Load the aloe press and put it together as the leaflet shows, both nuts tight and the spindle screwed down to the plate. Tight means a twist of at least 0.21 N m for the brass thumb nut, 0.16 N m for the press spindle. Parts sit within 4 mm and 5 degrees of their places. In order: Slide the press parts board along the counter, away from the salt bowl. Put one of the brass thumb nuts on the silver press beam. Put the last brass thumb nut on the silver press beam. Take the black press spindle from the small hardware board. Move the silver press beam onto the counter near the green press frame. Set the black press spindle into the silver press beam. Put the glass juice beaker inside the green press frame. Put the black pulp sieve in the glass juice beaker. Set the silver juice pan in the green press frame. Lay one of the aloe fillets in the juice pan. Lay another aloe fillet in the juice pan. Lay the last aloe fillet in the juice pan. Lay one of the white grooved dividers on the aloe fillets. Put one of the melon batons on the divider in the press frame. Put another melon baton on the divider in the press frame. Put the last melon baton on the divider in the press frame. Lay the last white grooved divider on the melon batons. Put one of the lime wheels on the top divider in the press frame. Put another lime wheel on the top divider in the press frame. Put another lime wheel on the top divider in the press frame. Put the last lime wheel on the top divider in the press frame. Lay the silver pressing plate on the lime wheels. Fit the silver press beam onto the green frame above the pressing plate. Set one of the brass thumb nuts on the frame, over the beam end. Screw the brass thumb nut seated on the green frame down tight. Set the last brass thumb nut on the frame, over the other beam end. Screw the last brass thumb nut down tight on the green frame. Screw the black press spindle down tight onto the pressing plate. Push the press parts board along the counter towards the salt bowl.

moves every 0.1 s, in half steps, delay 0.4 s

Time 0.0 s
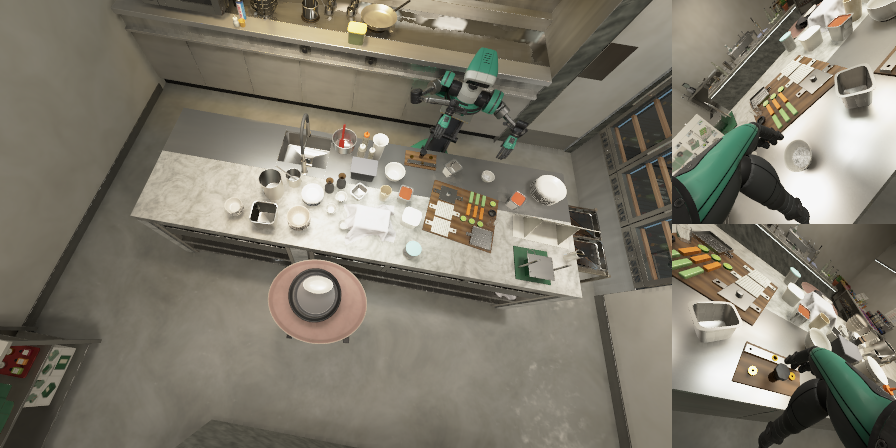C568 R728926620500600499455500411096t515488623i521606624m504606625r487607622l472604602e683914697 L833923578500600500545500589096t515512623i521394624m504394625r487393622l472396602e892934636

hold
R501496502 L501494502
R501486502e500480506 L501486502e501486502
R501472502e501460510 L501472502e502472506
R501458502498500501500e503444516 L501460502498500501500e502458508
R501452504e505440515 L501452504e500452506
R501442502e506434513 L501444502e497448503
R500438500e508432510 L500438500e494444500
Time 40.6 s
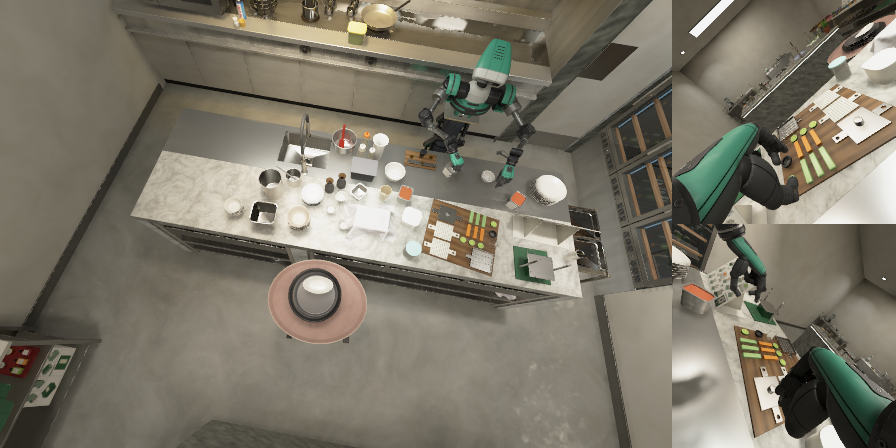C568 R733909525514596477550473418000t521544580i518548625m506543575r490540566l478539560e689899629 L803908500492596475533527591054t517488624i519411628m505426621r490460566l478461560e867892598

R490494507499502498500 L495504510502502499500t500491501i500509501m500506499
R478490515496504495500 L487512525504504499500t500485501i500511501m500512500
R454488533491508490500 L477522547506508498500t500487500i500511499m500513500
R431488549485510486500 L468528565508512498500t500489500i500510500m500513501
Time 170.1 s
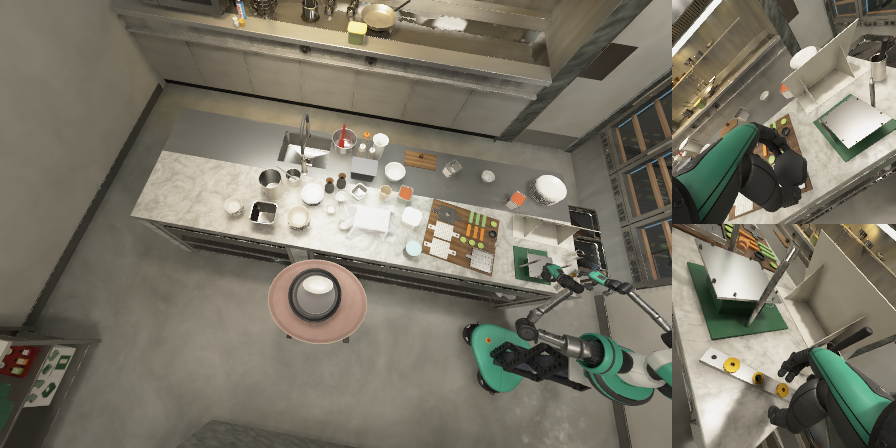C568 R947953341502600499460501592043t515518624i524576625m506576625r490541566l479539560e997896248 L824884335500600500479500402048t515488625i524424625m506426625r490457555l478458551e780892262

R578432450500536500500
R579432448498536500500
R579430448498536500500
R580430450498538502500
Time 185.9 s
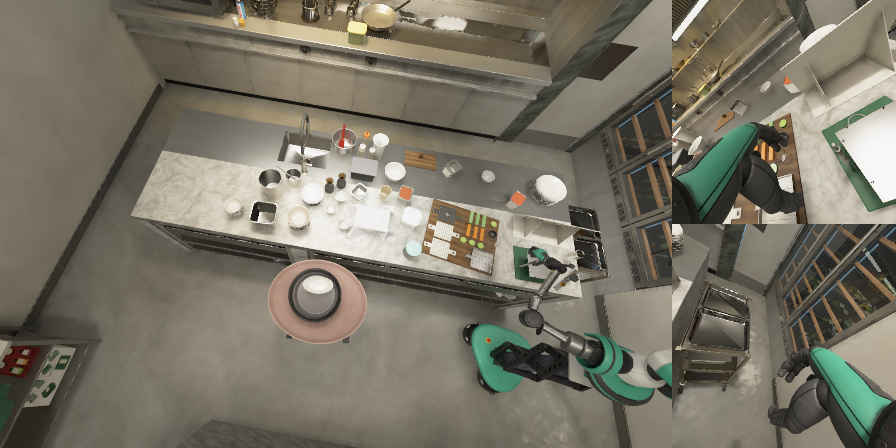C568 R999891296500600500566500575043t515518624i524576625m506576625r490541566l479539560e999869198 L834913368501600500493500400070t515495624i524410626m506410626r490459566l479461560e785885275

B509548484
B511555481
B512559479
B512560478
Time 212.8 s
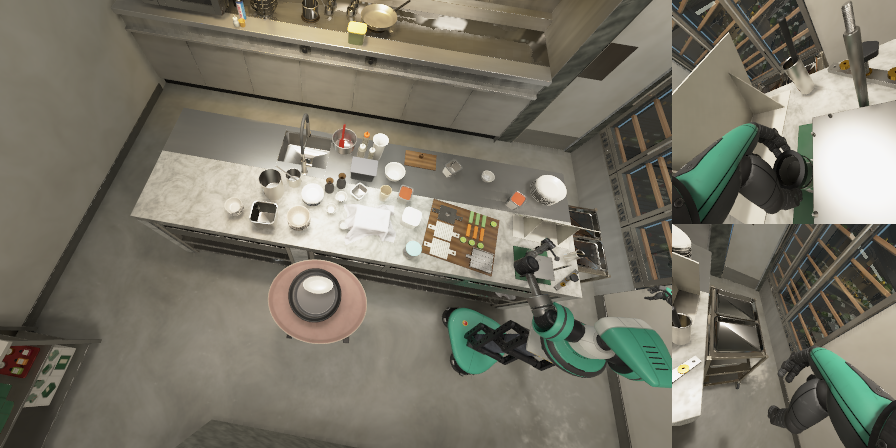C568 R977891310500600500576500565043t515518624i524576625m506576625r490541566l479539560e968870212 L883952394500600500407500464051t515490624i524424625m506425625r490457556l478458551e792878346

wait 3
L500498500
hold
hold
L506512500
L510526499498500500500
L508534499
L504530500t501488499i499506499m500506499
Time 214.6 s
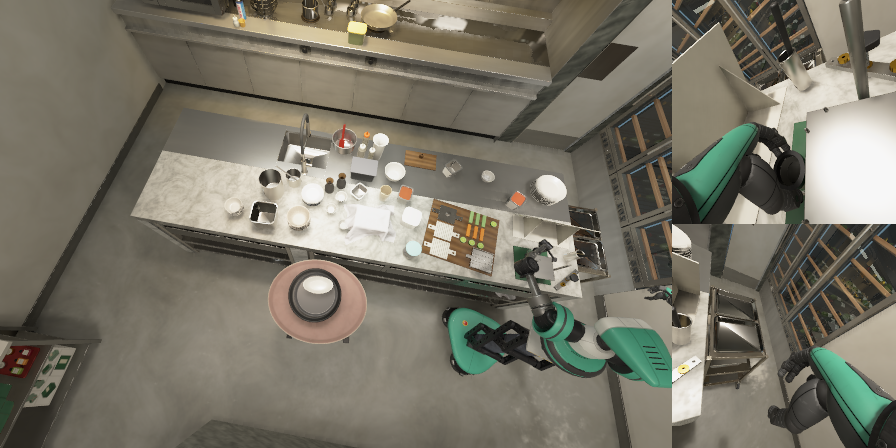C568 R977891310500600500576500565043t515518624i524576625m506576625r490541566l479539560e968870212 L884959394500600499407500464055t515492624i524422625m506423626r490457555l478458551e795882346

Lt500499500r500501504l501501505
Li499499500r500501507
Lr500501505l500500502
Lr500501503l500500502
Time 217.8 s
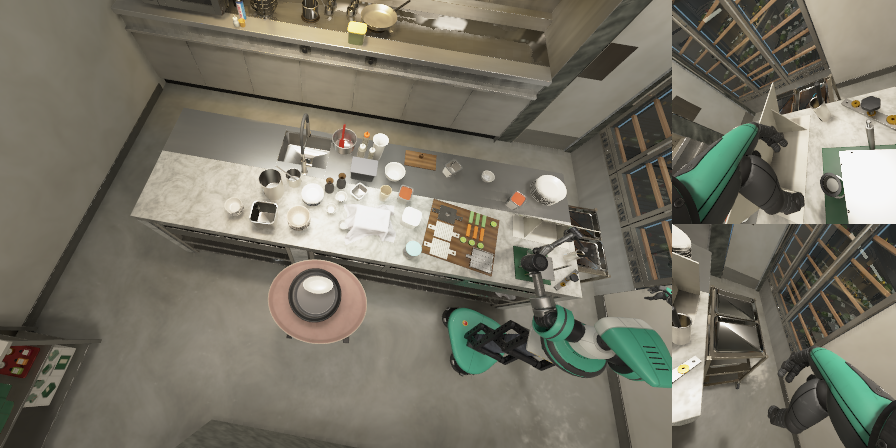C568 R977891310500600500576500565043t515518624i524576625m506576625r490541566l479539560e968869212 L884904394500600499407500464070t515496624i523410626m506412625r490459566l479461559e789858346

Lm501502493
Lm500500496
hold
L498498500t500493502i500502501
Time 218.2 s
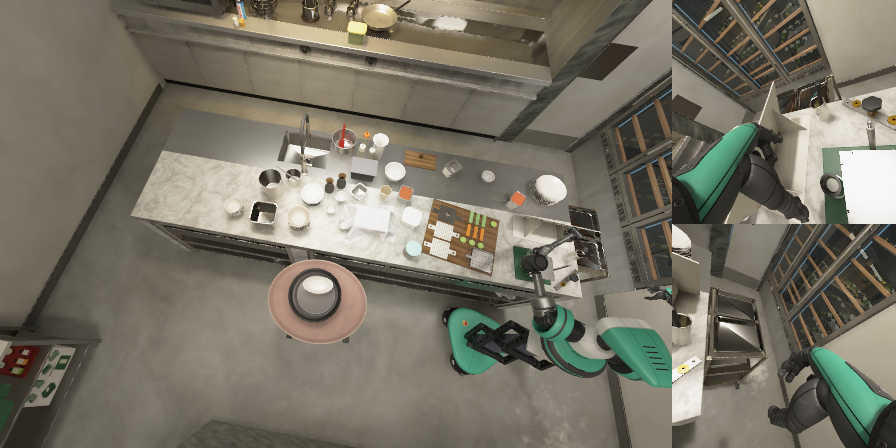C568 R977891310500600500576500565043t515518624i524576625m506576625r490541566l479539560e968869212 L885904394500600499407500464069t515510624i516398625m505455584r490459566l479461559e789858346

L490492499500498500500t500487502i500507502
L478486495498494500500t500486500i500511501
L449496489496488498500t500489496i500513500
L419510487494480496500t500491491i500511494
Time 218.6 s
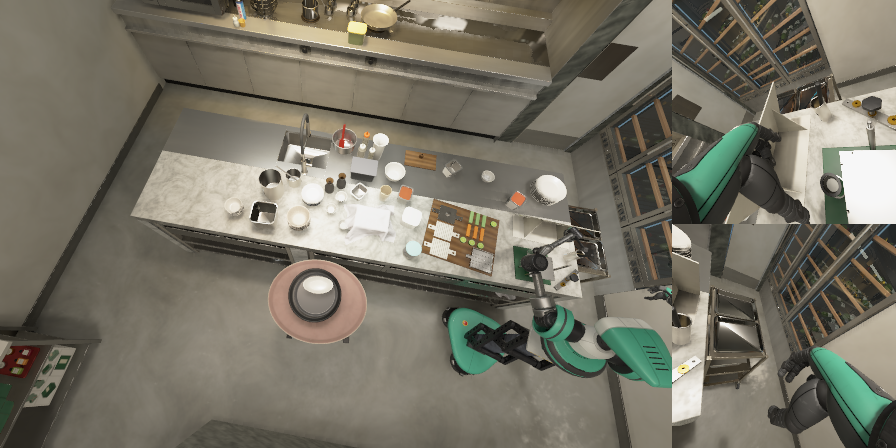C568 R977891310500600500576500565043t515518624i524576625m506576625r490541566l479539560e968869212 L885904394500600499407500464072t515512623i515395624m506456575r490459566l479461559e789858346

L397522490492474497500t501488484i500512487
L390524497492472495500i501511484e404508468
L386528505492472495500t500495492i501509489
L386528511492472495500t499497497i500503495
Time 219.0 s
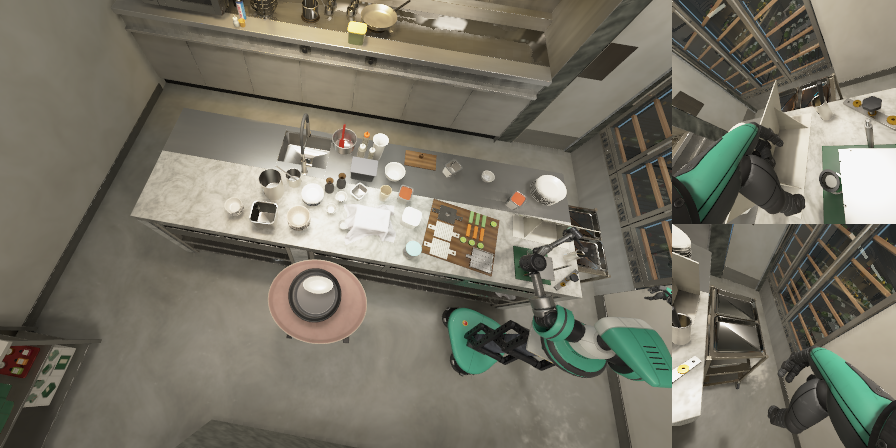C568 R978891310500600500576500565043t515518624i524576625m506576625r490541566l479539560e968869212 L880902393500600498408500460050t515496623i515407625m506456575r490459566l479461559e784857345

L391532513490470495500t500497499i500502499
L390534511492470495500t500499499i501503499
L392540505492472495500t500497499i501506498m500500498r500500498l500500499
L392542497494476494500t500499500i500501500m500500499r500501500l500500501
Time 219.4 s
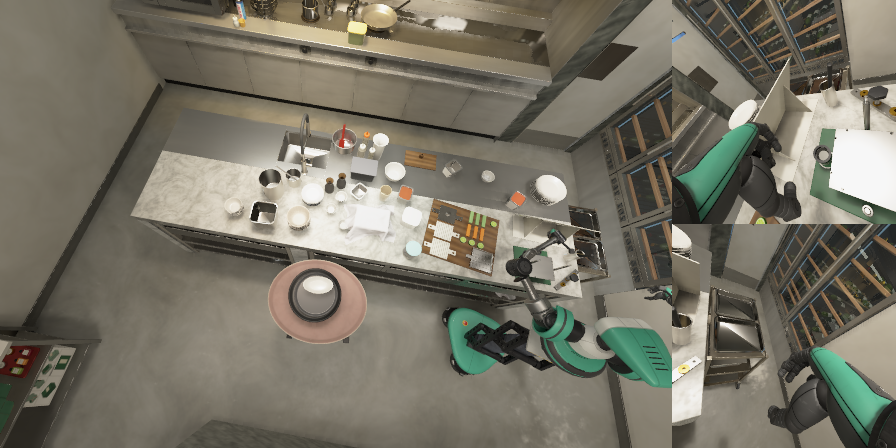C568 R977891310500600500576500565043t515518624i524576625m506576625r490541566l479539560e968870212 L862907392504600494416501446031t517485609i516422610m506456575r490459566l479461559e764859339

L395550489494476494500t500499500i499498501l500500501
L399554482496478494500m500500501r500500501
L402558478496478496500i500499500
L404560476496478494500
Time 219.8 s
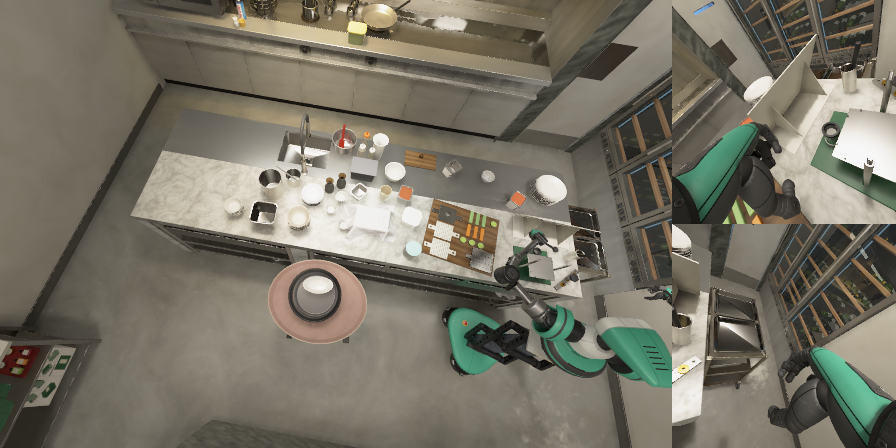C568 R977891310500600500576500565043t515518624i524576625m506576625r490541566l479539560e968870212 L837914394511599490431500428025t516482607i517427607m506456574r490459566l479461559e749865329

L410566474496478494500
L414572471496480494500
L422578469496482496500e474514443
L426584469496482496500e481514451
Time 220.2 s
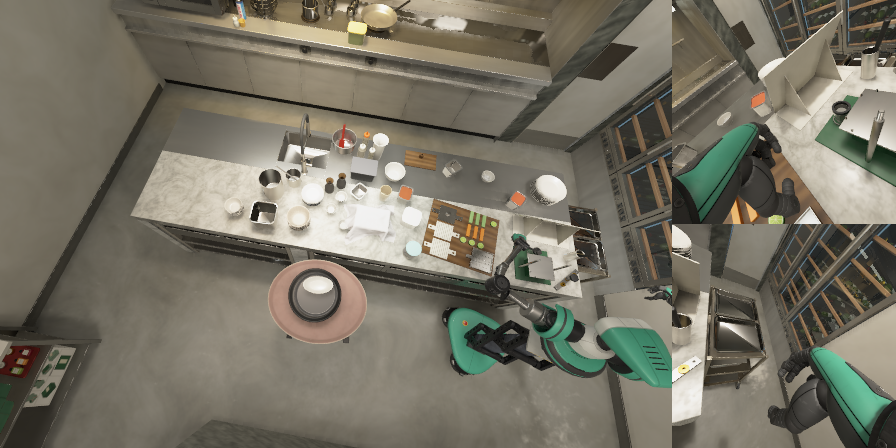C568 R977891310500600500576500565043t515518624i524576625m506576625r490541566l479539560e968870212 L817925391517598489443501418025t516480607i516426608m506456574r490460566l479461560e737870316

L434588468498482494500
L438588470500484494500
L452592473498488496500
L469586484
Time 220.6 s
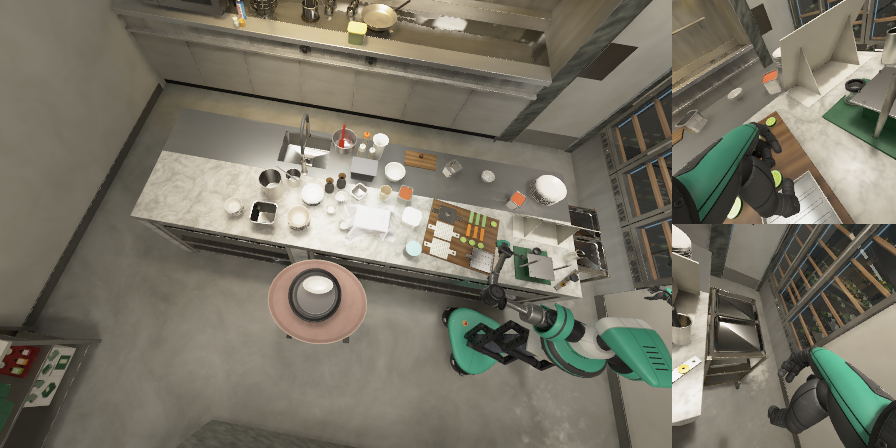C568 R977891310500600500576500565043t515518624i524576625m506576625r490541566l479539560e968870212 L799939386523597489456500410025t516481607i516426608m506456574r490460566l479461560e730872303

L488568493500496500500
L496550498
L500526500
hold
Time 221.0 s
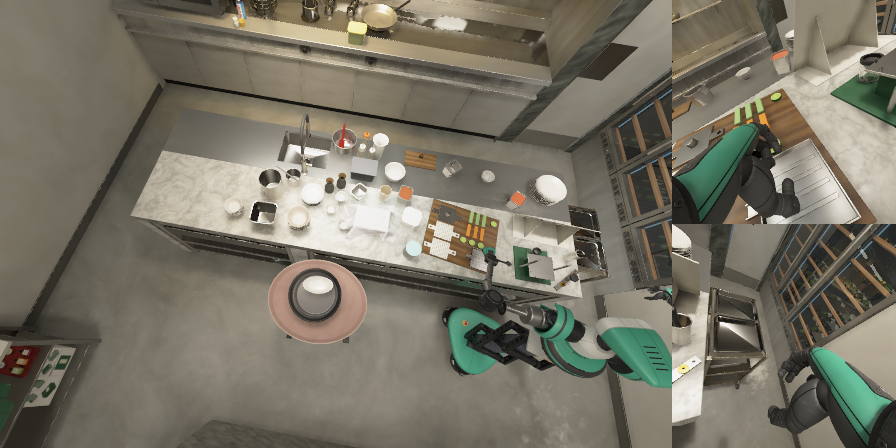C568 R977891309500600500576500565043t515518624i524576625m506576625r490541566l479539560e968869212 L787957380527596490466500406025t516481607i516426608m506456574r490460566l479461560e728873298

hold
hold
hold
L500500500
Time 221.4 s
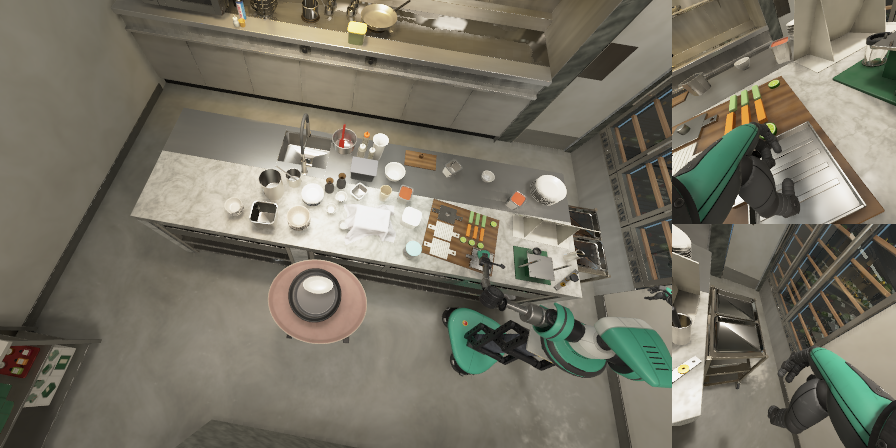C568 R977891310500600500576500565043t515518624i524576625m506576625r490541566l479539560e968869212 L786968379528596491468500405025t516481607i516426608m506456574r490460566l479461560e729873302

hold
hold
hold
L498514500
L498526500498502498500
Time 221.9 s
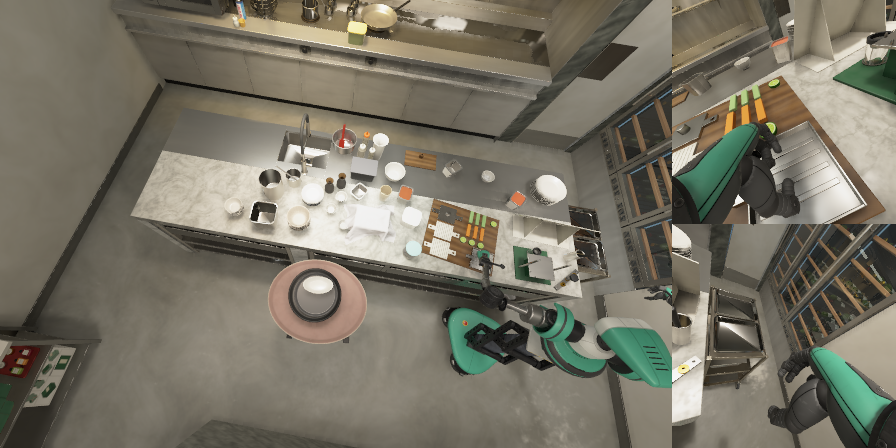C568 R977891310500600500576500565043t515518624i524576625m506576625r490541566l479539560e968869212 L786968379528596491468500405025t516481607i516426608m506456574r490460566l479461560e729873302

L500534500
L500532502
L500530500
L500526500
L500516500
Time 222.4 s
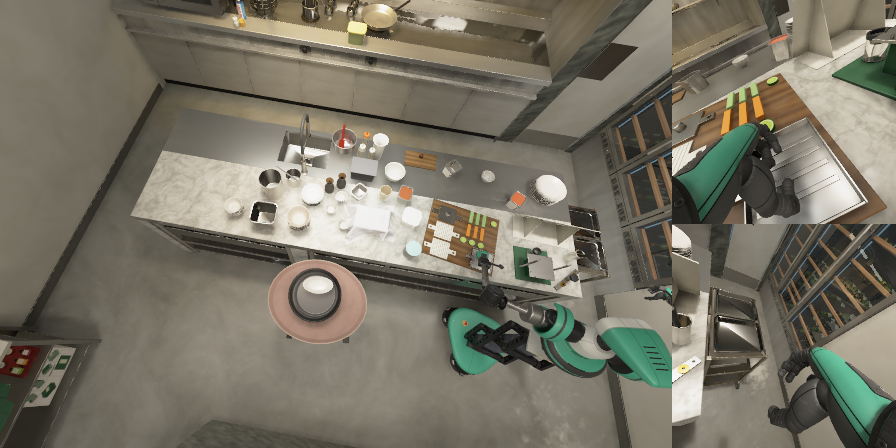C568 R977891309500600500576500565043t515518624i524576625m506576625r490541566l479539560e968869212 L786971379528595490467500406025t516481607i516426608m506456574r490460566l479461560e730874304

hold
Lt500496500i500504500
hold
Li501504501
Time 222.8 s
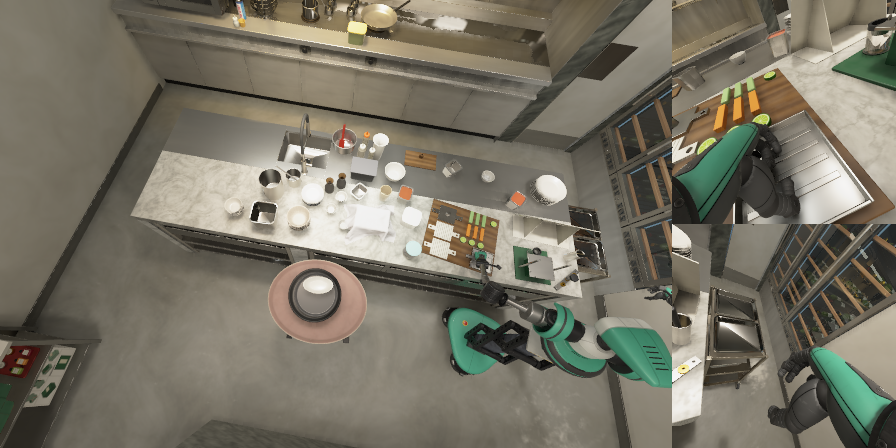C568 R977891310500600500576500565043t515518624i524576625m506576625r490541566l479539560e968869212 L786977380528595490467500406024t517480606i517426607m506456574r490460566l479461560e732874309

L500506498t500496501i501504501
Li500504501
Lt499497501i499500500
Lt499500500i500502499
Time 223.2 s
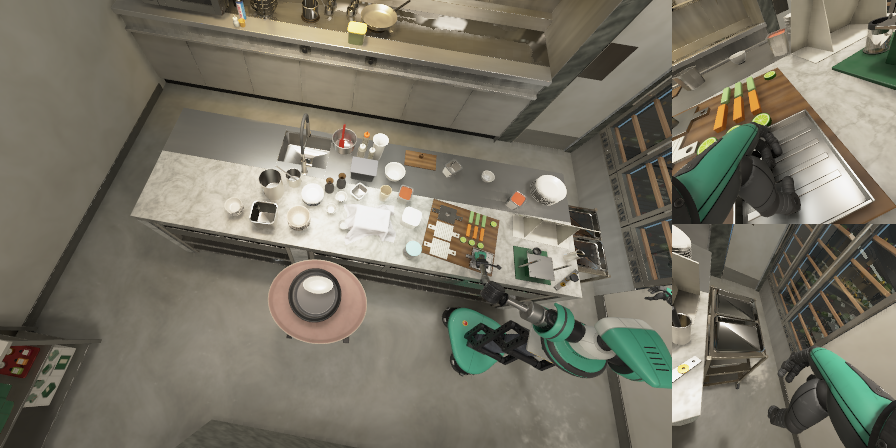C568 R977891309500600500576500565043t515518624i524576625m506576625r490541566l479539560e968869212 L786977379528595490467499406020t518478606i517430607m506456574r490460566l479461560e733874309

Lt499496498i501506497m500500498r500500498l500500498
Lt500492497i502510496m500500497r500500497
Lt500490497i502511496m500500497l501500497
Lt500489497i502512496m500500497r500500497
Lm500500497r500500497l501500497
Lm500500497
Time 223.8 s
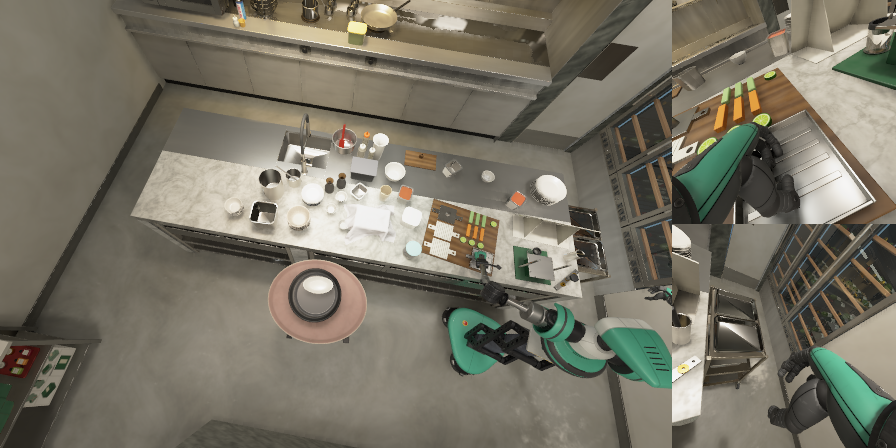C568 R977891309500600500576500565043t515518624i524576625m506576625r490541566l479539560e968869212 L786977380528595490467500406018t518477606i517432607m506456574r490460566l479461560e733874309

Lm500500497r500500497l500500498
Lm500500497l500500498
L502502496m500500497r499500497l500500498
L502486496
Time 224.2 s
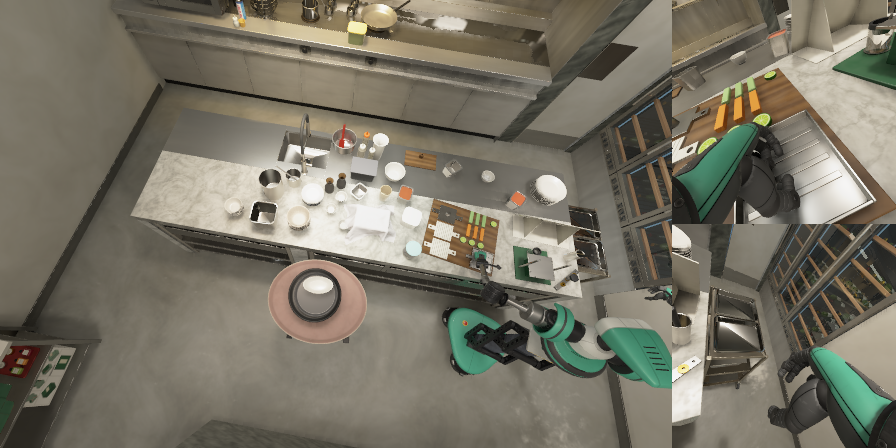C568 R977891309500600500576500565043t515518624i524576625m506576625r490541566l479539560e968869212 L786977380528595490467500406017t518476607i518432608m506456570r491460562l479461556e733874309

L502464498m500500497r500499498l500499498
L506428502
L510400503
L524388504502508500500t501489495m500499499r499499499l500499499
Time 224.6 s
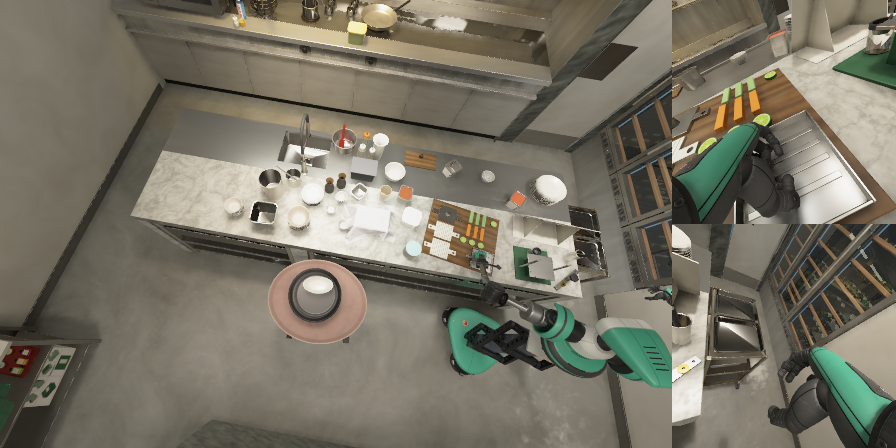C568 R977891309500600500576500565043t515518624i524576625m506576625r490541566l479539560e968869212 L786977380528595490467500406017t518476607i518432608m506456566r491460559l479460553e733874309

L541386509500516500500
L555390513500522500500
L559392514500522500500t500489495r500498499
L565396514500522500500
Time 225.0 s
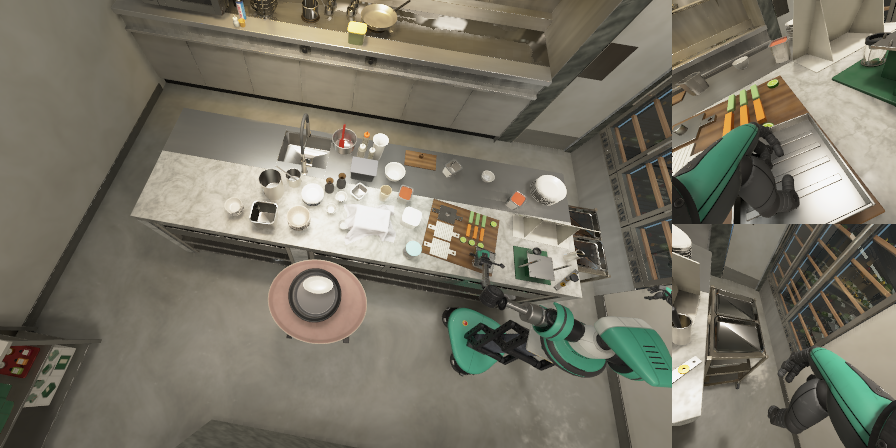C568 R977891310500600500576500565043t515518624i524576625m506576625r490541566l479539560e968869212 L786965379528595490467499406017t517476608i518432609m506456563r491459557l479460552e729873301

L571400512500522500500
L583408507500528500500
L590420504500532498500
L602436502500538498500
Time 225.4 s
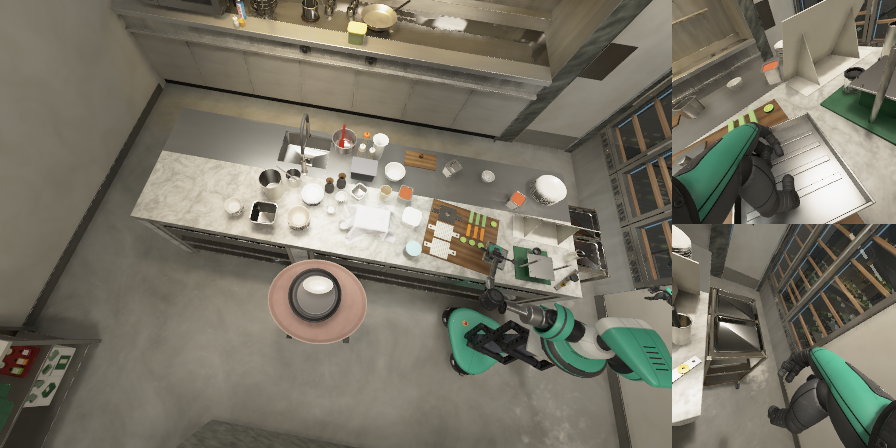C568 R977891310500600500576500565043t515518624i524576625m506576625r490541566l479539560e968869212 L796944381526596487455500411018t518476607i518432609m506455562r490458556l478459551e728872299

L608450497498540500500
L616460491500542500500
L615466487500544500500
L615474475500546500500e571484570
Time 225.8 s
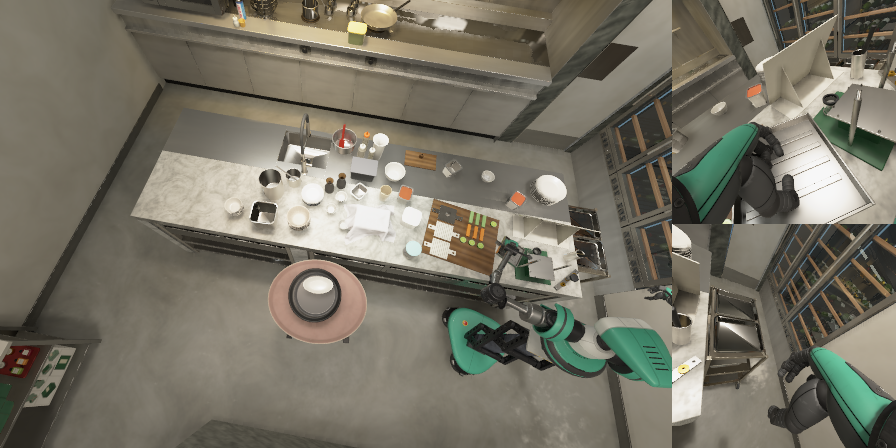C568 R977891309500600500576500565043t515518624i524576625m506576625r490541566l479539560e968869212 L811926382523596482439500420018t517476607i518432609m506455562r490457556l478459551e732871308

L612476465500548500500e570486566
L609482451500548498500e574486557
L607486443500550498500
L605492443500552500500
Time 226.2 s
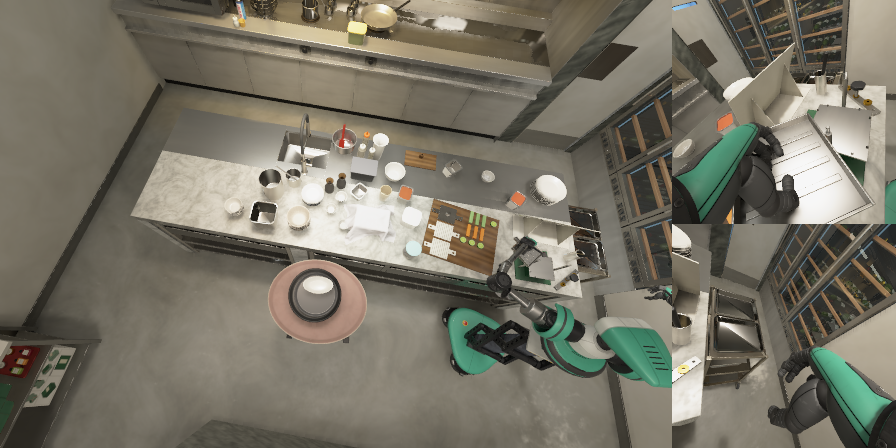C568 R977891310500600500576500565043t515518624i524576625m506576625r490541566l479539560e968869212 L833918381517596476419499441018t517476607i518432609m506455562r490457556l478459551e743868323

L607492449500554500500
L604504463500556498500
L593522476500552498500
L559552488500534500500e577522519
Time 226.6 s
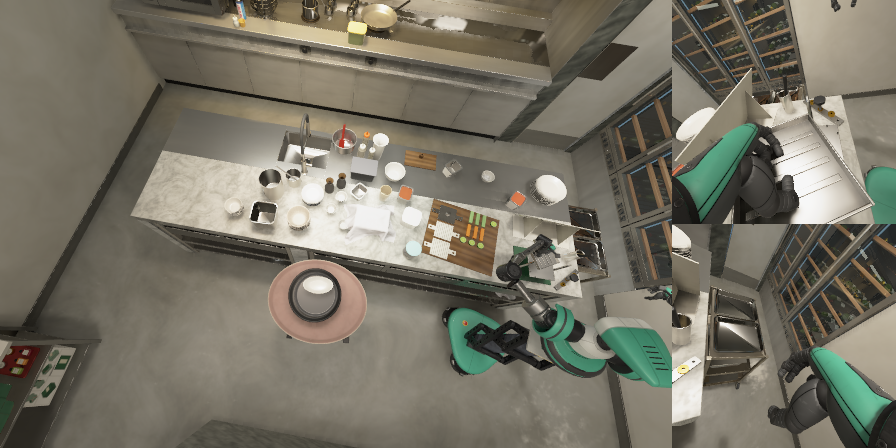C568 R977891310500600500576500565043t515518624i524576625m506576625r490541566l479539560e968870212 L855914372508595471404499472018t517476607i518432609m506455562r490457556l478459551e758866336

L528578494e543526509
L502594498e512532501
L494600498e506540500
L496592498502500498500
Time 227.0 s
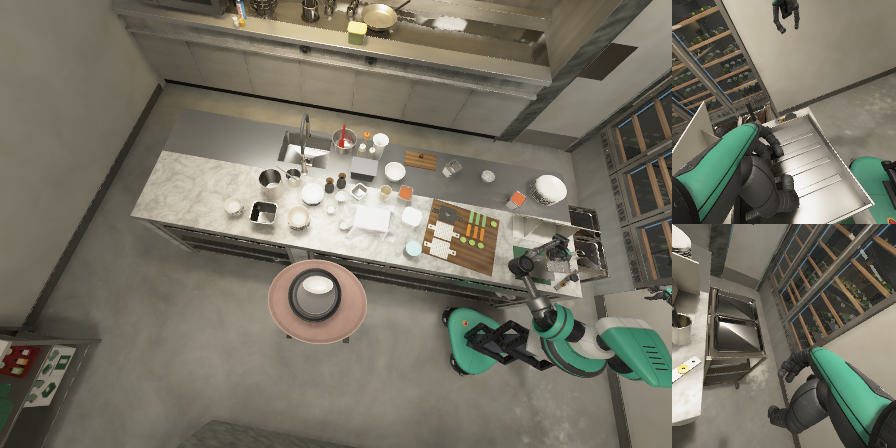C568 R977891310500600500576500565043t515518624i524576625m506576625r490541566l479539560e968870212 L875916364497595470400500510018t517476607i518432609m506455562r490457556l478459551e779868345

L498586500
L500568500
L500548500
L500524498
